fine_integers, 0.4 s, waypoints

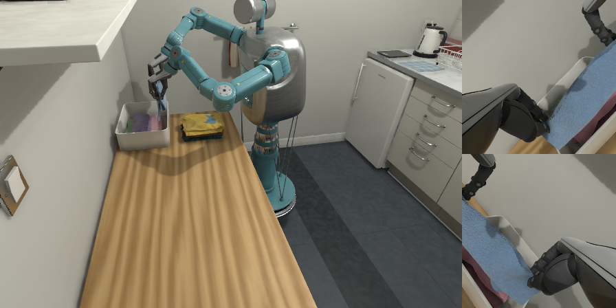R 595 -114 247, 7 1 -100, 99 13 7, 3, tips 15 34 125, 22 53 126, 3 52 127. L 597 110 247, 7 -1 -100, -99 14 -7, 0, tips 14 -34 125, 21 -49 125, 4 -50 126. Base. Camera 580 1399 772, -20 -80 -56, -97 25 0
59517,-11396,24742,20422,23295,776,317,1549,3430,12491,2203,5305,12637,319,5189,12699,59655,11025,24698,-20279,23385,-753,34,1385,-3401,12460,2095,-4917,12528,387,-4954,12647,0,0,0

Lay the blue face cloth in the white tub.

59461,-11374,24722,20412,23277,770,0,2080,7762,10153,1813,2411,10997,541,3504,11643,59612,11079,24647,-20279,23387,-784,0,2084,-7655,10243,1800,-2276,11016,535,-3418,11685,136,-1376,0
